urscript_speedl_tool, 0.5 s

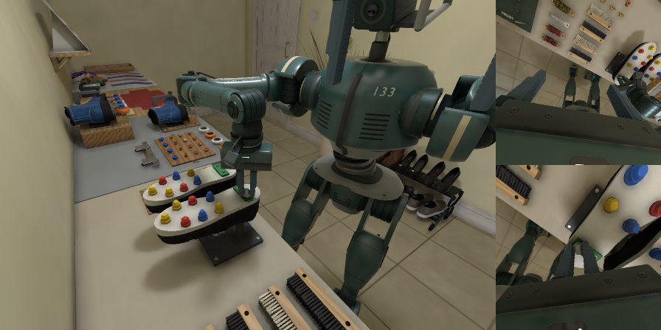R 0 355 466, 1 100 0, -100 1 10, 16. L 136 46 225, 0 100 0, -74 0 68, 110. Base. Camera 527, 0 52 86, 100 -1 0

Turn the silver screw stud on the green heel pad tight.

speedl(in_tool([0.000, 0.000, 0.000, 0.00, -0.01, 2.01]), a=5) # right
rq_move(255) # right
speedl(in_tool([0.000, 0.000, 0.000, 0.00, 0.00, 0.00]), a=5) # left
rq_move(0) # left
set_base([0.000, 0.000, 0.000])
